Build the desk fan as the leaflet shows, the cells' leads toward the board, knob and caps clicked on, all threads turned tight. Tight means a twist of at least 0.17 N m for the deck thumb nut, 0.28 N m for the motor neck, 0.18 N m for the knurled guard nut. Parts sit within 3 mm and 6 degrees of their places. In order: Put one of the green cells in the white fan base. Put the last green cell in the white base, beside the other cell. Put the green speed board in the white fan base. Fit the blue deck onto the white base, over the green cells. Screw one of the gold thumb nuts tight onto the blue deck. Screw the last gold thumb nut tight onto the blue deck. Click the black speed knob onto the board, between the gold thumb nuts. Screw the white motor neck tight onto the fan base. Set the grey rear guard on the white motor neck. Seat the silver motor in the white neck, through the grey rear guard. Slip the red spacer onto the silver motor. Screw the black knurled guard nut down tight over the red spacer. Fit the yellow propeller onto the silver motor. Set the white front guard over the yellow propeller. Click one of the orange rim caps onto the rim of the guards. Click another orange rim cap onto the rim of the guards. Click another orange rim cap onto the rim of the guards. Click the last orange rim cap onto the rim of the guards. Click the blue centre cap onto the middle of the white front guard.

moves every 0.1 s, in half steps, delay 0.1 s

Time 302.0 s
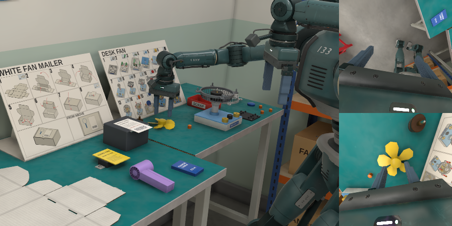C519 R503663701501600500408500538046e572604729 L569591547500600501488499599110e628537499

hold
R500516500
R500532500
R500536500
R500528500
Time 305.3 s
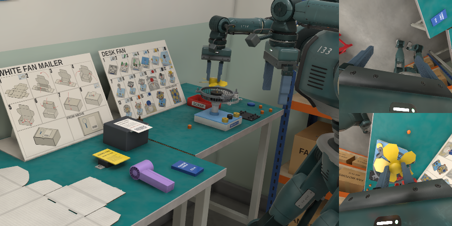C519 R552629715500600500400500505030e617576753 L569591547500600501488499599110e628537499

R519512510500498500500
hold
hold
hold
R498500502
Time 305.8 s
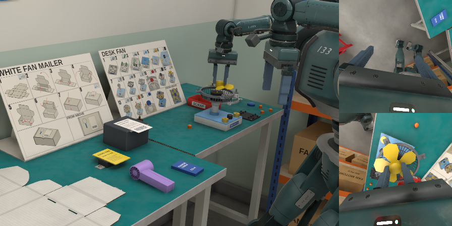C519 R557632718500600500400500504030e624571753 L569591547500600501488499599110e628537499

R497502507
R498502509502500500500
R498502511
R498502511
R498504511
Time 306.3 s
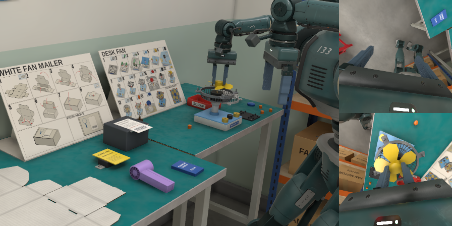C519 R556632720500600501400500504030e624571753 L569591547500600500488499599110e628537499

R498504511
R498502511
R500504508
R501508504
R500510502
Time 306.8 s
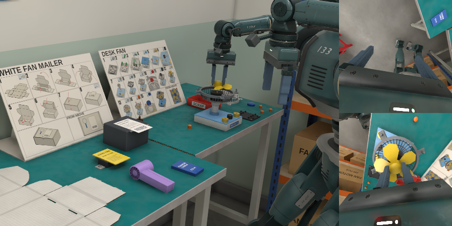C519 R556634723500600501400500504030e625571753 L569591547500600500488499599110e628537499

R500510500
R498510500
R500510500
R500510500
R500510500
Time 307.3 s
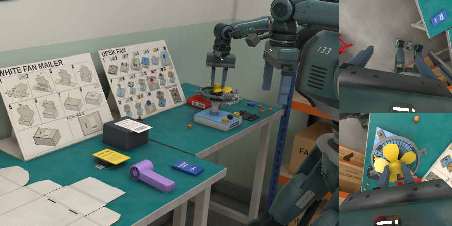C519 R556636723500600501400500504030e624571753 L569591547500600500488499599110e628537499

R500508500
R500508500
R500506500
R500506500
R500500500
hold
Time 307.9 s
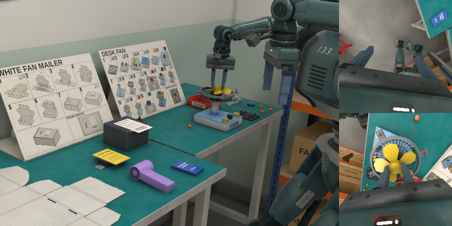C519 R556638723500600501400500504030e624571753 L569591547500600501488499599110e628537499

hold
hold
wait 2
R500500500502500500511
hold
hold
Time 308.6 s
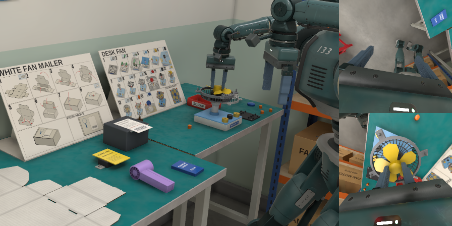C519 R556638723500600501400500504036e624571753 L569591547500600501488499599110e628537499

hold
R500494500
R500482500
R503468512
R508452535
